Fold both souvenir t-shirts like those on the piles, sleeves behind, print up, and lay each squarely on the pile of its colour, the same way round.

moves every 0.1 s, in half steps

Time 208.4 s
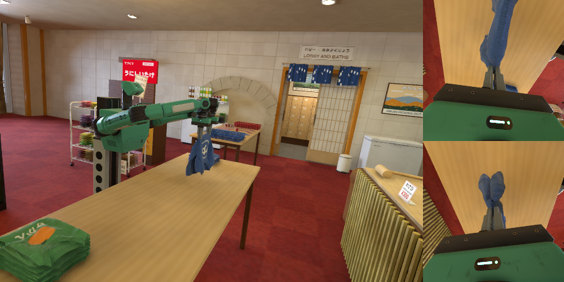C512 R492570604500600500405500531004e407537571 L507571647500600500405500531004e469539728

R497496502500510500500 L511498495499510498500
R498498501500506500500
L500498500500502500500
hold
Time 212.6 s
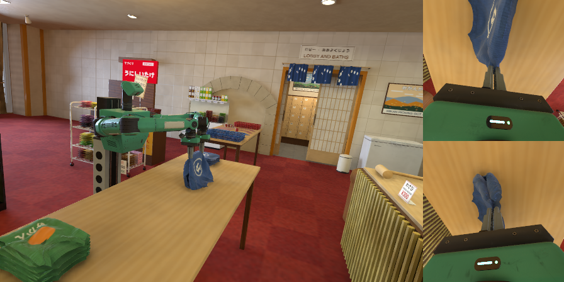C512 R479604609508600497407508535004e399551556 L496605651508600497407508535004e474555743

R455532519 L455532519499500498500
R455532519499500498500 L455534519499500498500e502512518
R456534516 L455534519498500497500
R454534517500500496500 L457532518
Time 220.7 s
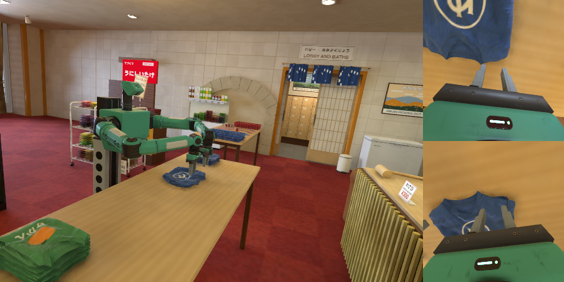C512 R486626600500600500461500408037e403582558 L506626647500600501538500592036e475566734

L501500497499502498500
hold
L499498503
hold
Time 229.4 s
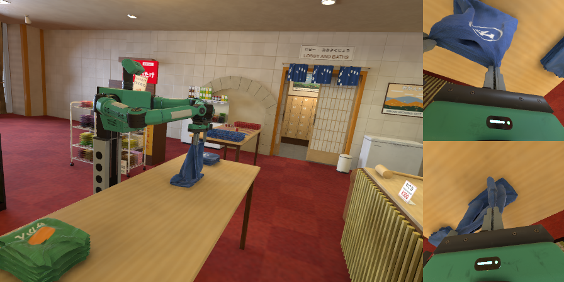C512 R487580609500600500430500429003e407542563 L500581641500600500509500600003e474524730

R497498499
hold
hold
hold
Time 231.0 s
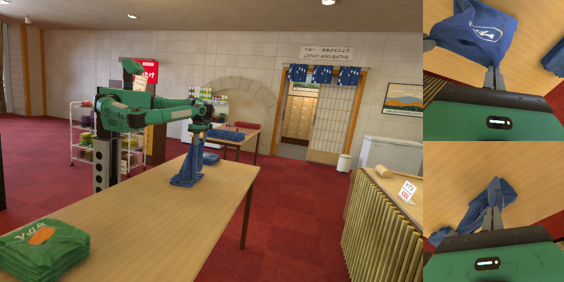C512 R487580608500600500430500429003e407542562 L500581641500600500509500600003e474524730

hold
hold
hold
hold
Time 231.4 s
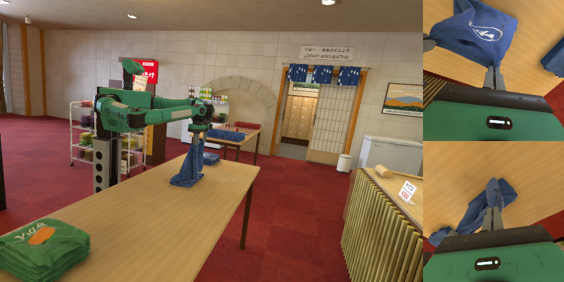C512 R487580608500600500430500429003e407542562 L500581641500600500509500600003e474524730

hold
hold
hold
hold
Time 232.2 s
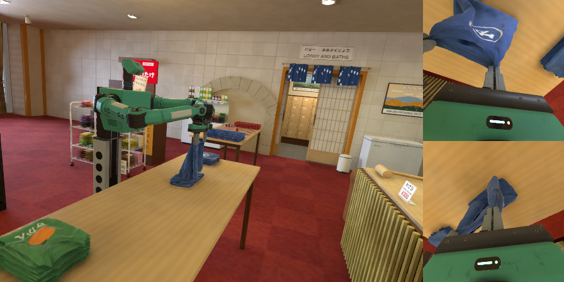C512 R487580608500600500430500429003e407542562 L500581641500600500509500600003e474524730

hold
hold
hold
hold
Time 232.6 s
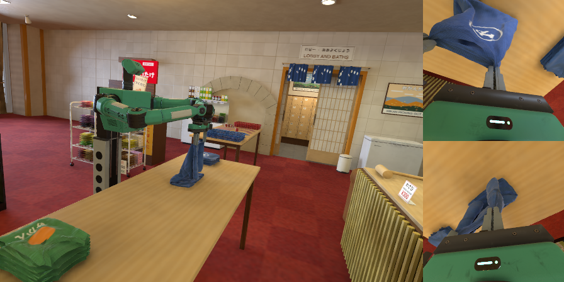C512 R487580608500600500430500429003e407542562 L500581641500600500509500600003e474524730

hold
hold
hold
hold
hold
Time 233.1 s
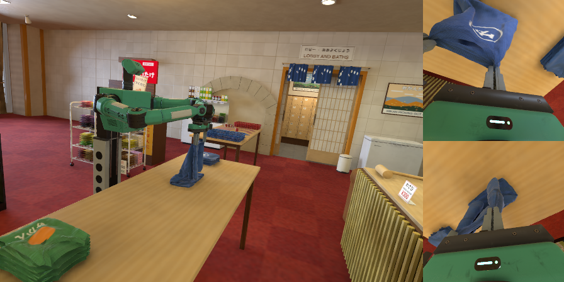C512 R487580608500600500430500429003e407542562 L500581641500600500509500600003e474524730

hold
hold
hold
R494488502499498498500 L492488503499498498500
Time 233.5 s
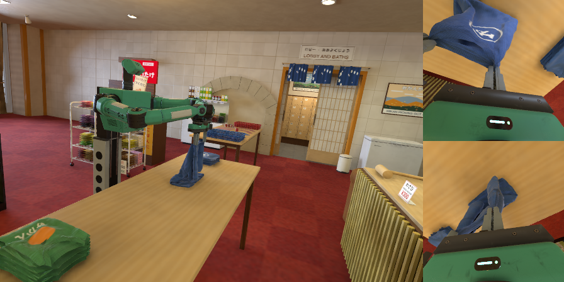C512 R487580608500600500430500429003e407542562 L500581641500600500508500600003e474524730

R489474502500496496500 L486474504498496497500
R484458501498494494500 L477458505498494494500
R477448501497492492500 L470448505497492492500
R472438501496490490500 L461438506496488490500
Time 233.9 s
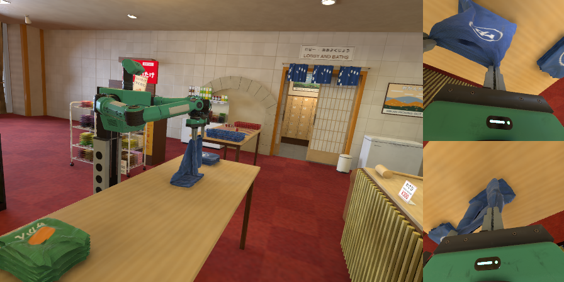C512 R483571608506600499434503425003e405539560 L495572642505600498503501600003e474520733

R468432499495488489500e482458478 L454432505496486490500e495456510
R466432498496486490500e475444476 L451430505497486488500
R465432496496486490500 L448432504497486488500
R463436497498486489500 L446438504498486489500
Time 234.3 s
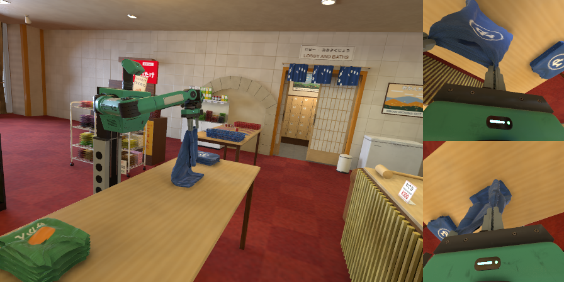C512 R476557608514599497442506419003e400529554 L485558642515599497493504600003e473511736

R461440498498484489500 L444440502498486489500
R460442497498484489500 L439444501498484489500
R457446496497484488500 L436446503498482489500
R456448497497482488500 L433448502500482488500e483452485
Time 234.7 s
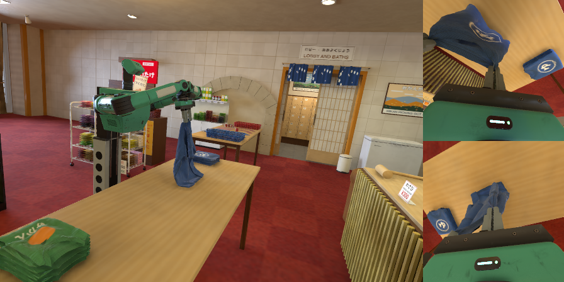C512 R468545607523597497453509412003e393524549 L472546642523597497481507598003e470502735

R453448497498480489500 L429448500500482488500e480448480
R450450496500480488500 L425450498500480488500
R447452495500480488500 L424454496501480490500
R446454494501480490500 L423454494501480490500
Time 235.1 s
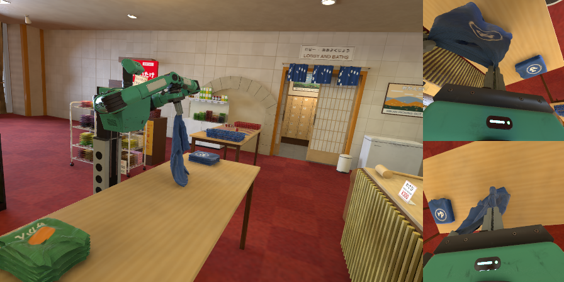C512 R457535605532595501467512406003e384521543 L456536641532595501468510594003e465491730

R446456494501482490500 L423456494501480490500e458434463
R446458494501482490500 L423458494501482490500e444422464
R444458493502482492500 L424460491502482492500e447436460
R443460489500484493500 L423460487500484493500e446446456
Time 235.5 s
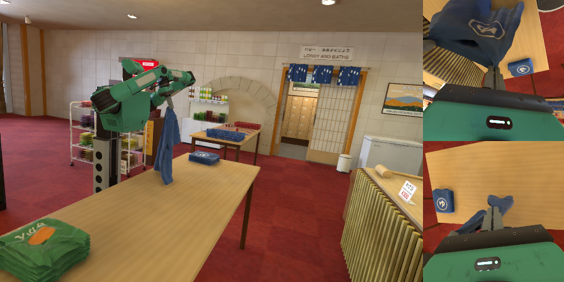C512 R445526603538592506481515403003e374520538 L440527638538592507456512589003e454476721

R445462485501486494500 L427464485501486494500e437438460
R447468484501486494500 L433470483501488494500e439448460
R453474485501488494500 L440474483502488496500e454468461
R465482489501492497500 L455482488501492497500e468486468
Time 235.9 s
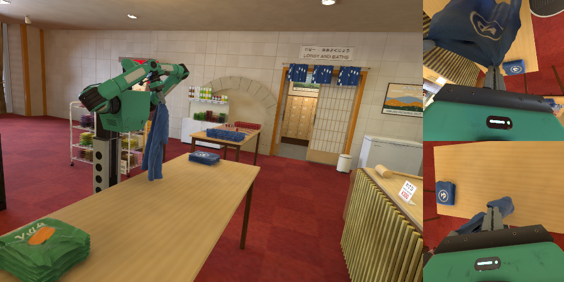C512 R434520599541590511491516402003e364520533 L426521633541591511449513585003e442465713

R479486492500496500500 L470488493500494500500e480492480
R490492499 L486494500500498500500
hold
L499498506
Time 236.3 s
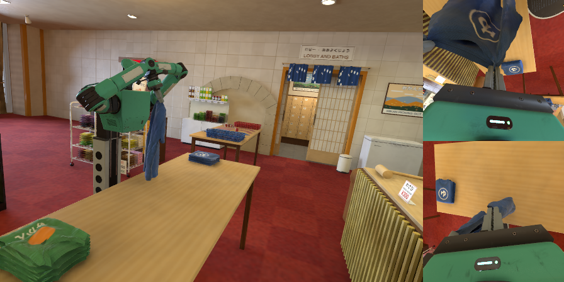C512 R432519599541591511492516402003e361520533 L423520633541591512448513584003e439464710

hold
hold
R498498501
hold
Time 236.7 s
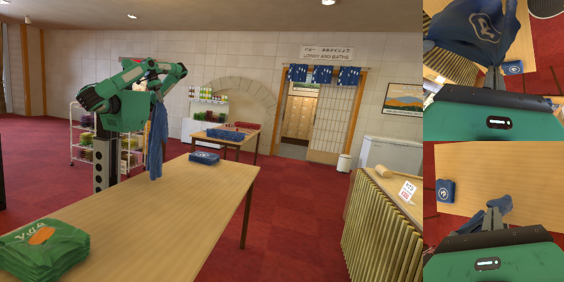C512 R432519598541591511492516402003e361520533 L423520632541591512448513584003e439464710

hold
hold
hold
hold
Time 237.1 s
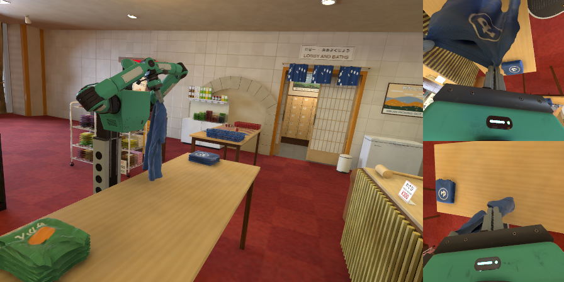C512 R432519598541591511492516402003e361520533 L423520633541591511448513584003e439464710

hold
hold
hold
hold
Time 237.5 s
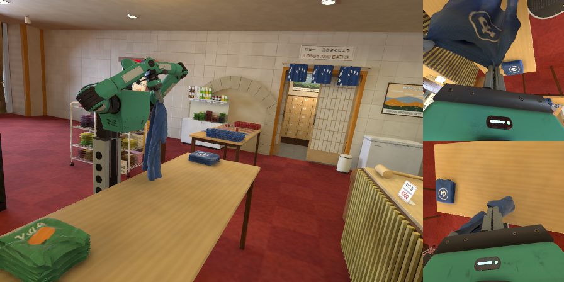C512 R432519598541591511492516402003e361520533 L423520633541591512448513584003e439464710

hold
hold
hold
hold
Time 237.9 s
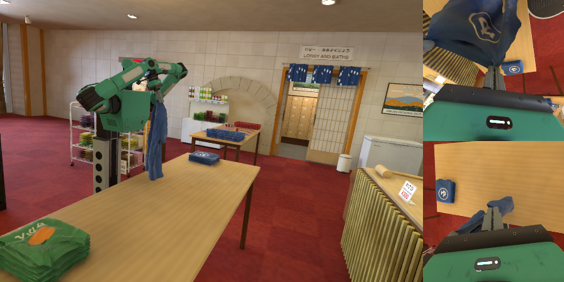C512 R432519598541591511492516402003e361520533 L423520633541591512448513584003e439464710

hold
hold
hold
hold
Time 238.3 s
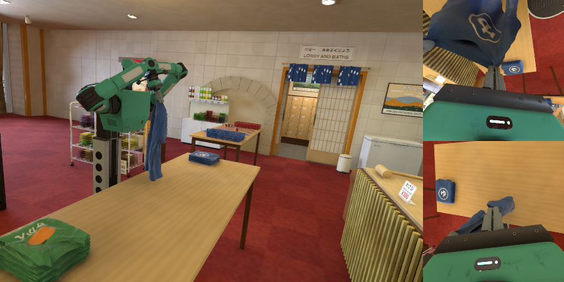C512 R432519598541591511492516402003e361520533 L423520633541591512448513584003e439464710

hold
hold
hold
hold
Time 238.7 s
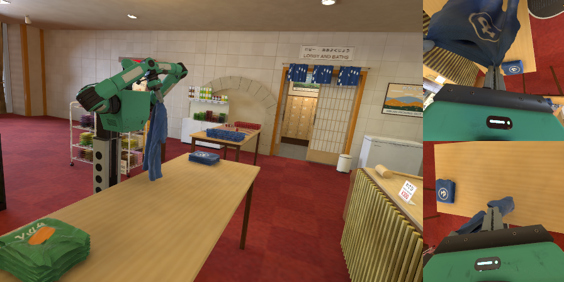C512 R432519598541591511492516402003e361520533 L423520633541591512448513584003e439464710

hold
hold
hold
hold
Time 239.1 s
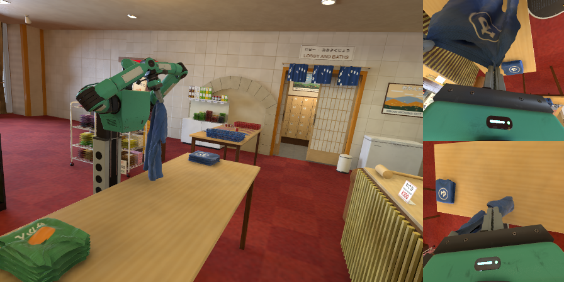C512 R432519598541591511492516402003e361520533 L423520633541591512448513584003e439464710

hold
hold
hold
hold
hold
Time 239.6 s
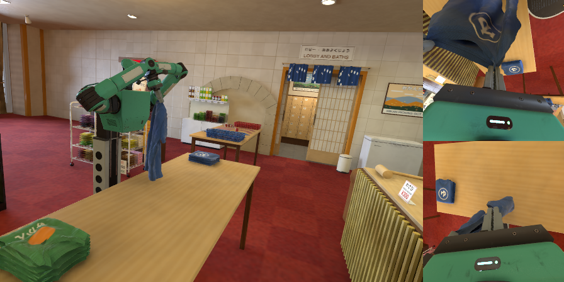C512 R432519598541591511492516402003e361520533 L423520633541591512448513584003e439464710

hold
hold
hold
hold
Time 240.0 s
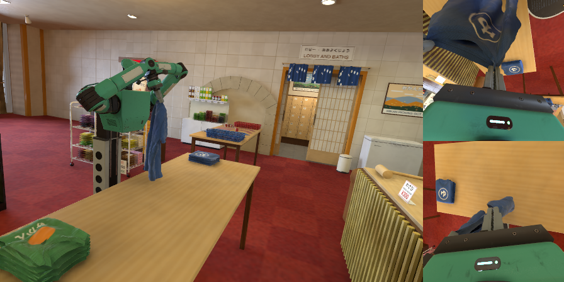C512 R432519598541591511492516402003e361520533 L423520633541591512448513584003e439464710

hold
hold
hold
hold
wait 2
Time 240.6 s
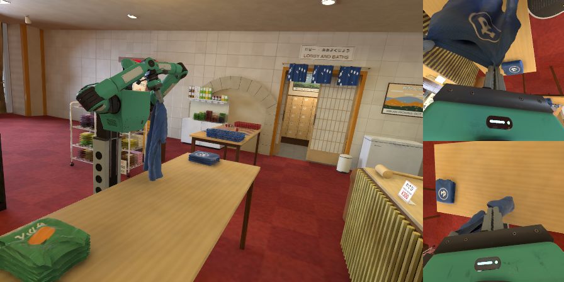C512 R432519598541591511492516402003e361520533 L423520633541591512448513584003e439464710

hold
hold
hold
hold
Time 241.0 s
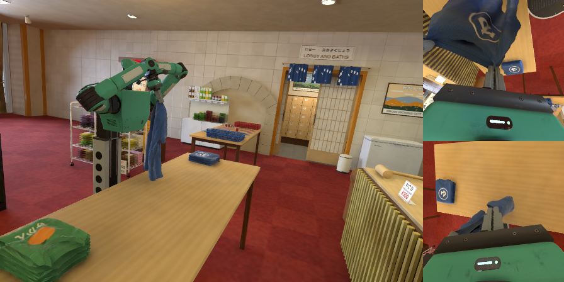C512 R432519598541591511492516402003e361520533 L423520633541591512448513584003e439464710

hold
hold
R506504506 L504504507
R514510508 L513510509
R524518508 L525518510
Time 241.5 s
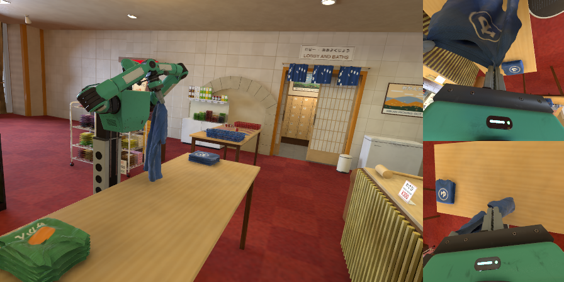C512 R434521599541591511492516402003e362520533 L425522633541591512448513584003e440465711

R532524510 L534524512
R542530514 L540530515
R548532517 L549532518
R554532518498500504500 L555532520498498504500
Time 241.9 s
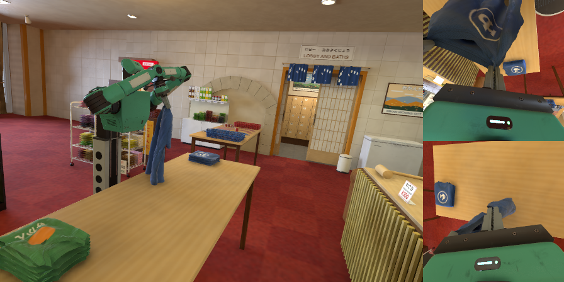C512 R444528602540591511492516402003e368523535 L435529636540591512448513584003e446469714

R559530519497500507500 L558530520498500508500e537530533
R561530521498500508500 L561530521499500510500e537530533
R559532519496500509500 L559532519496500509500e537534533
R556534517495500508500 L557534519496500509500
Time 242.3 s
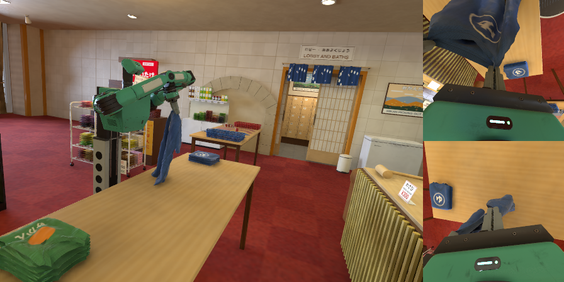C512 R458535605533594510491513401003e380524540 L448536639534594510447511584003e454475722

R554536518497500507500 L555538520498500508500
R551538517497500507500 L554538518498500508500
R550542516497500507500 L551542517498500508500
R550544516497500507500 L551544517497500507500
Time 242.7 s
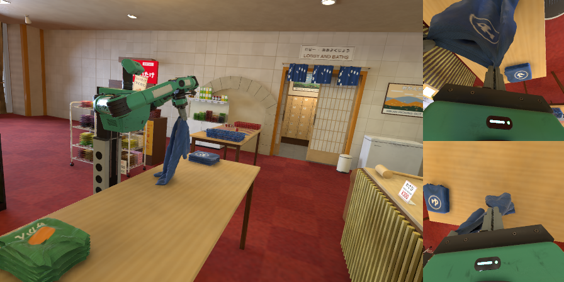C512 R469544608528596508490511401003e389527546 L460545643528596508447508584003e461484728

R550544516497500507500 L548544517497500507500e525536524
R548546517497500507500 L548544517498500508500e521534522
R548546517497500507500 L548546517498500508500
R547546515497500507500 L548548517498500508500
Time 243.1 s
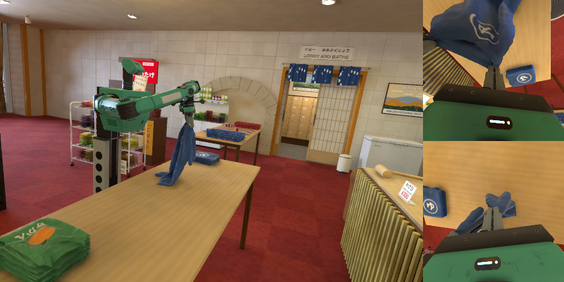C512 R480555612522597507489509401003e398530553 L471556646522597506446507584003e466491733

R549546514497500507500 L550548516497500507500
R549548514497500507500 L550548516497500507500
R547546515496500505500 L548546517499500506500
R547546515498500504500 L548546517499500506500e514534510
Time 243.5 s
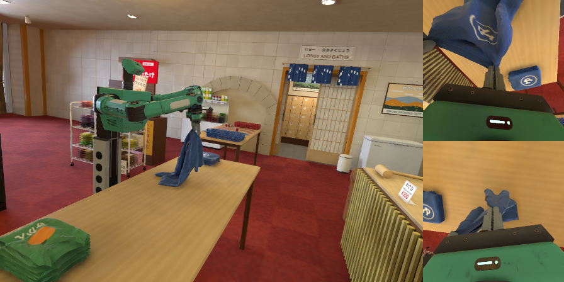C512 R492566615517598505489507401003e406533561 L482566649517598505446505584003e470500738

R549544514498500504500 L549546514499500506500
R548546512498500504500 L549546514499498506500
R546548513498502504500 L549548514499498506500
R546546513498500504500 L547546515498500504500
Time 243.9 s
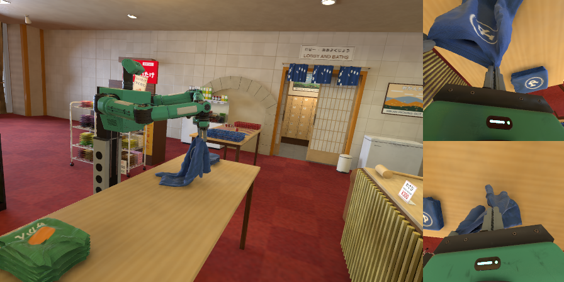C512 R502576618513599504488505401003e414536570 L493577652513599504446504584003e472508740

R544542513498500504500 L545544514498500504500
R538536512 L538536512499500503500
R530530510498500501500 L530530510e504522495
R520522506 L520522506500500500500e503516493
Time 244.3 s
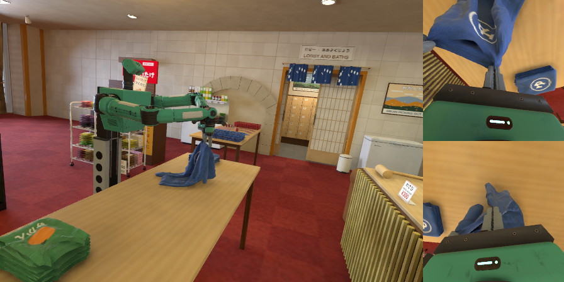C512 R511584620510599503488504401003e419539580 L501585654511599503446503584003e474514741

R514514503 L515514505e503516493
L508506505e501508494
R498500501 L501500502
hold
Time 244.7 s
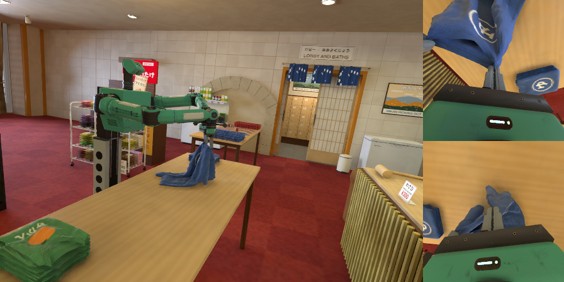C512 R512586621511599503488504401003e421540582 L503587655511599503446503584003e474515741

hold
hold
hold
hold
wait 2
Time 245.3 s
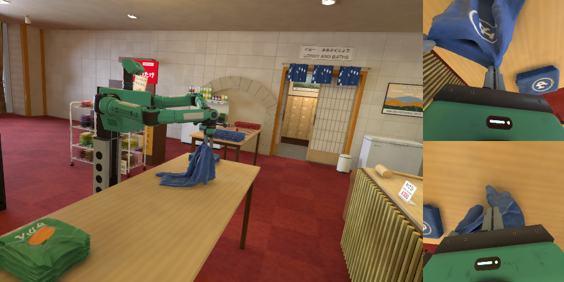C512 R512586620510599503488504401003e421540582 L503587655511599503446503584003e474515741

hold
hold
hold
hold
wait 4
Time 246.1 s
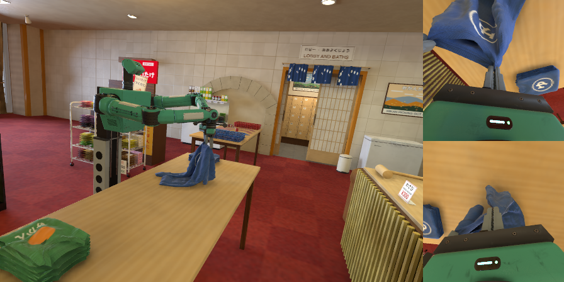C512 R512586620511599503488504401003e421540582 L503587655511599503446503584003e474515741

R498498508500498500500 L495498510500498500500
R498500520499496498500 L491500520500494500500
R500502533501492497500 L490502532502492499500
R499504543501490497500 L488504541502490496500
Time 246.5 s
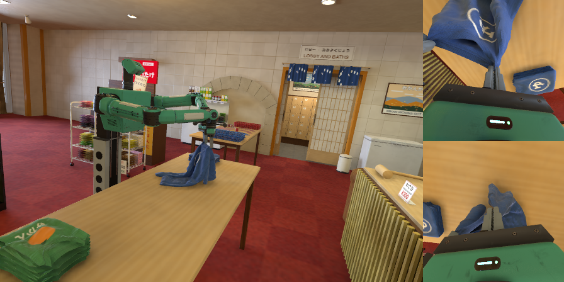C512 R513586626511599504492505400003e422540584 L502587660512599504442504582003e474515745

R499508555501488494500 L485510552502488496500
R499514562500486493500 L484514557502486496500
R499518562503484493500 L483518556503486493500e497498540
R500520557503486493500 L484520553503486493500e497500533
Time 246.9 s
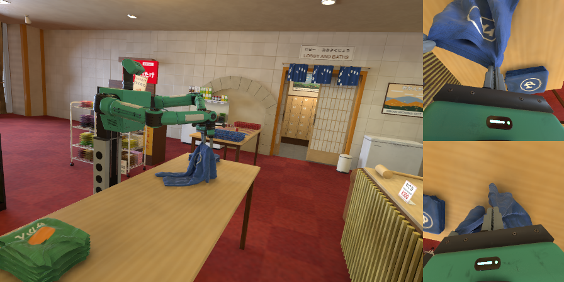C512 R513590639515599507503506400003e423542589 L499591671515599506435505576003e473514754

R501526554503486493500 L484526550503486493500e498506530
R500532552504486491500 L487532546505486492500e499510524
R499538550504488491500 L487538544505486492500e499510517
R499544548505488492500 L486544542505486492500
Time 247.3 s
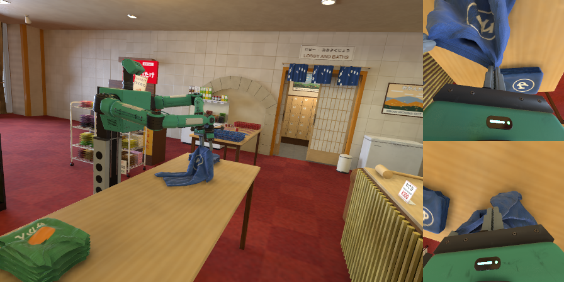C512 R513598650520597511513508401003e424547593 L496599681520597511427507568003e472515761

R498548546505488492500 L485546540506488494500
R498548546506488491500 L487548539506488494500
R498548546506488491500 L487550539505488492500
R499548543505488492500 L486548537506488491500
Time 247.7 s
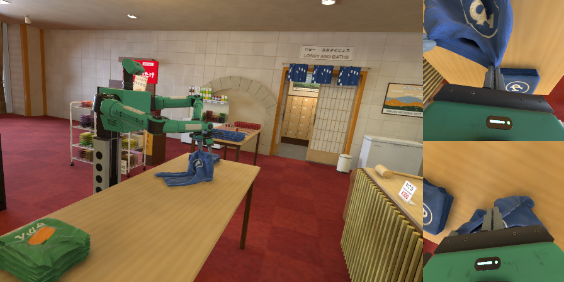C512 R514609660524596517522511403003e425554597 L494610690524596516422509562003e472519765

R499548543505488492500 L486548537506488494500
R498548542505488492500 L487548536506490494500
R500550540505490492500 L489550535506490494500e502522503
R500548540505490492500 L490550532506490494500e503522493
